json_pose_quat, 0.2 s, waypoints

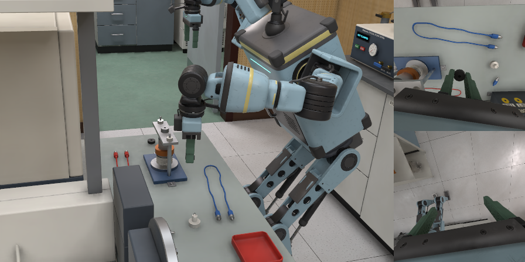R 305 -421 215, 0 0 -100, 0 -100 0, 110. L 558 423 126, 1 0 -100, 27 96 0, 24. Base. Camera 901 1500 716, -29 -86 -42, -95 30 4
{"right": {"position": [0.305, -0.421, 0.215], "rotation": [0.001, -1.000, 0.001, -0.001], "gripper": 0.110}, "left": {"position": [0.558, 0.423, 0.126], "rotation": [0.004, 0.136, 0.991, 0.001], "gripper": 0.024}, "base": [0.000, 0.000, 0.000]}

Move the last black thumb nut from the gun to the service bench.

{"left": {"position": [0.553, 0.440, 0.110], "rotation": [0.002, 0.356, 0.935, 0.002], "gripper": 0.014}}
